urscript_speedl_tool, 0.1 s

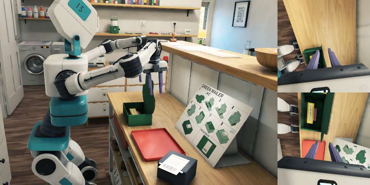R 107 383 1266, 11 99 2, 97 -12 20, 45. L 47 384 1545, 11 99 2, 97 -11 21, 38. Base. Camera 1400, 1 29 96, 100 -3 0

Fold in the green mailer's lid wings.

speedl(in_tool([0.050, -0.022, 0.142, 0.31, -0.02, 0.07]), a=5) # right
rq_move(164) # right
speedl(in_tool([-0.037, -0.019, 0.142, 0.32, 0.00, -0.03]), a=5) # left
rq_move(179) # left
set_base([0.000, 0.000, 0.00])
